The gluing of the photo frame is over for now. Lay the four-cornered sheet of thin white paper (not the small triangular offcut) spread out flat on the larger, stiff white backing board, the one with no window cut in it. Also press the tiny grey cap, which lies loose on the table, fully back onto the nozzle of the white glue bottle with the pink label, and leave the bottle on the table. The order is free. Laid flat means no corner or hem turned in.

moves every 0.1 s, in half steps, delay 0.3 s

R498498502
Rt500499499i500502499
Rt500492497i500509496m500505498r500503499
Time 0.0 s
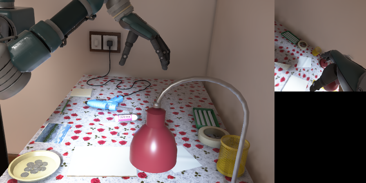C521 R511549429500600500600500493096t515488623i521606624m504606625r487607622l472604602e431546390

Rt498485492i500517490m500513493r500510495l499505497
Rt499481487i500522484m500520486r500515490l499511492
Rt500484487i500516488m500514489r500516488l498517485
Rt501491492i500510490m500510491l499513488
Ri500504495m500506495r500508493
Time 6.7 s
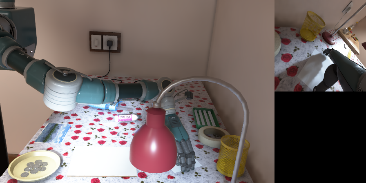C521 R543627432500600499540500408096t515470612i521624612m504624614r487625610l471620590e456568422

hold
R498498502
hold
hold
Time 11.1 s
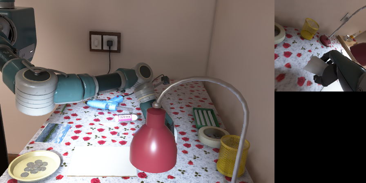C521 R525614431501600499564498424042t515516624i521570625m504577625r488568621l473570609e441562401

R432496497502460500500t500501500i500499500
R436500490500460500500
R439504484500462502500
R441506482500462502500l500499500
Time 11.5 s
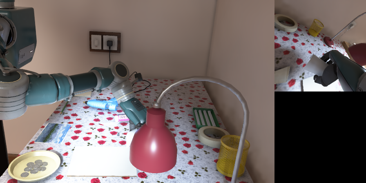C521 R509613431501600499585499447041t515517624i521569625m504576625r488567621l472570609e428559390

R443506482502460500500
R443506482502460500500r500499500
R441506482500462500500
R443508482500464500500
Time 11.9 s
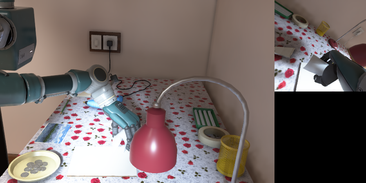C521 R498614427501600500596499472040t515517624i521568625m504576625r488567621l472569609e412555382

R449522484500470500500
R458534488500480500500
R474532495500490500500m500499500
R488522500
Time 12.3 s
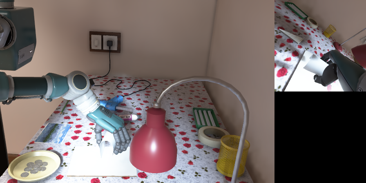C521 R487617424501600500600499495040t515517624i521568625m504576625r488567621l472569609e398549378

R494510502t500501500
hold
R498498502i500499500
hold
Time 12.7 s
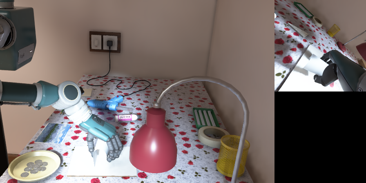C521 R484621423501600500600499497040t515517624i521568625m504575625r488566621l472569609e395549378

hold
Rl500499500
Rt500497501i500504501m500503501r500504501l500503500
Rt499482501i501522501m500518501r500517503l499517500
Rt500469497i501539496m500528499r500537498l497533494
Rt500469494i500539493m500530496r500539494l500535488
Ri500524493m500519496r500529493l501520491
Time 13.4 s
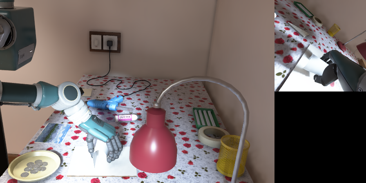C521 R484621423501600500600499497052t515512625i521576627m504581626r488573623l472575610e395549378

Rt500490496m500512496l502511493
hold
Rl500504497
Rt500499499
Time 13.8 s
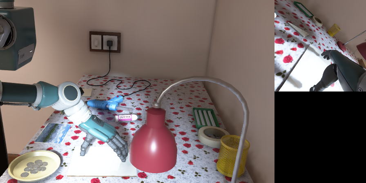C521 R484621423501600500600499497096t515481619i521614619m504612622r488614617l472608599e395549378

hold
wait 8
R498494502
R498488502
R498476502
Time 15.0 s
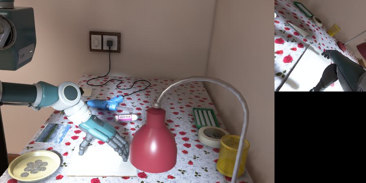C521 R484621423501600500600499497096t515479618i521614619m504615621r488615617l472612596e395549378

R494464502
R490456502
R484452501
R482462503
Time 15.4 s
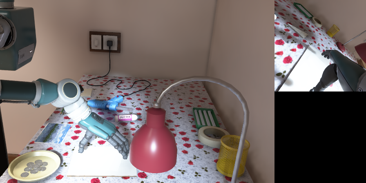C521 R484617423501600500600499497096t515479618i521614619m504615621r488615617l472612596e394548378

R488480504
hold
hold
hold
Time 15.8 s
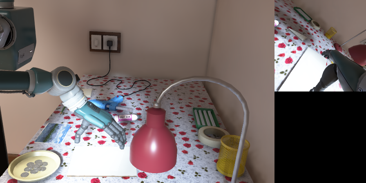C521 R481610423501600500600499497096t515479618i521614619m504615621r488615617l472612596e390545377

hold
R505496524500504502500t500505503i500495503m500494503r500495503l500494505
R514492551498510502500t500511506i500490506m500489505r500489505l500489508
R523486583496516504500i500489506m500488504r500488504
R528484603492520506500t500511504i500487504m500489502r500489502l501491505
